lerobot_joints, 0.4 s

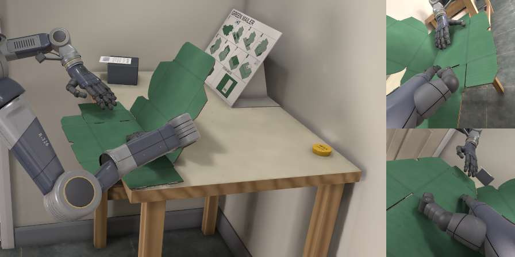R joints 48 47 -61 74 90 -84 -73, 498 -153 766, 2 25 -97, 9 96 26, 72, tips 93 61 73, 26 143 97, 4 153 102, -18 145 97, -40 123 85. L joints 63 56 -74 89 92 -76 -56, 478 196 802, 4 -15 -99, -30 94 -15, 49, tips 46 -84 63, 26 -143 97, 5 -153 102, -18 -147 95, -40 -122 85. Torso joints 467. Base. Camera -84 -1152 1389, 54 74 -40, 83 -55 9
{"right_j1.pos": 48.2, "right_j2.pos": 47.2, "right_j3.pos": -60.8, "right_j4.pos": 74.2, "right_j5.pos": 90.1, "right_j6.pos": -83.8, "right_j7.pos": -73.4, "right_grip.pos": 75, "right_thumb_x.pos": 92.8, "right_thumb_y.pos": 61.2, "right_thumb_z.pos": 73.3, "right_index_x.pos": 26.2, "right_index_y.pos": 143.3, "right_index_z.pos": 97.1, "right_middle_x.pos": 4.3, "right_middle_y.pos": 153.2, "right_middle_z.pos": 101.6, "right_ring_x.pos": -17.8, "right_ring_y.pos": 144.5, "right_ring_z.pos": 97.5, "right_little_x.pos": -40.0, "right_little_y.pos": 122.7, "right_little_z.pos": 85.2, "left_j1.pos": 63.0, "left_j2.pos": 55.9, "left_j3.pos": -74.0, "left_j4.pos": 88.9, "left_j5.pos": 92.1, "left_j6.pos": -75.9, "left_j7.pos": -55.8, "left_grip.pos": 51, "left_thumb_x.pos": 45.8, "left_thumb_y.pos": -84.4, "left_thumb_z.pos": 62.6, "left_index_x.pos": 26.2, "left_index_y.pos": -143.2, "left_index_z.pos": 96.8, "left_middle_x.pos": 4.7, "left_middle_y.pos": -153.1, "left_middle_z.pos": 101.6, "left_ring_x.pos": -17.7, "left_ring_y.pos": -147.5, "left_ring_z.pos": 94.7, "left_little_x.pos": -40.1, "left_little_y.pos": -122.5, "left_little_z.pos": 85.4, "t1.pos": 466.9, "forward.pos": 0.0, "left.pos": 0.0, "turn_left.pos": 0.0}

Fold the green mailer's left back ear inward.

{"right_j1.pos": 47.8, "right_j2.pos": 45.2, "right_j3.pos": -61.5, "right_j4.pos": 71.2, "right_j5.pos": 89.2, "right_j6.pos": -82.3, "right_j7.pos": -77.1, "right_grip.pos": 74, "right_thumb_x.pos": 94.5, "right_thumb_y.pos": 61.9, "right_thumb_z.pos": 70.5, "right_index_x.pos": 27.3, "right_index_y.pos": 142.4, "right_index_z.pos": 97.7, "right_middle_x.pos": 4.3, "right_middle_y.pos": 151.3, "right_middle_z.pos": 104.1, "right_ring_x.pos": -17.6, "right_ring_y.pos": 144.5, "right_ring_z.pos": 97.9, "right_little_x.pos": -40.1, "right_little_y.pos": 122.3, "right_little_z.pos": 85.5, "left_j1.pos": 58.6, "left_j2.pos": 64.9, "left_j3.pos": -70.7, "left_j4.pos": 73.4, "left_j5.pos": 97.4, "left_j6.pos": -84.6, "left_j7.pos": -67.3, "left_grip.pos": 51, "left_thumb_x.pos": 45.6, "left_thumb_y.pos": -84.4, "left_thumb_z.pos": 62.6, "left_index_x.pos": 26.3, "left_index_y.pos": -142.6, "left_index_z.pos": 97.0, "left_middle_x.pos": 4.7, "left_middle_y.pos": -153.2, "left_middle_z.pos": 101.5, "left_ring_x.pos": -17.7, "left_ring_y.pos": -148.0, "left_ring_z.pos": 94.1, "left_little_x.pos": -40.2, "left_little_y.pos": -122.5, "left_little_z.pos": 85.4, "t1.pos": 466.7, "forward.pos": 0.1, "left.pos": 0.0, "turn_left.pos": 0.0}
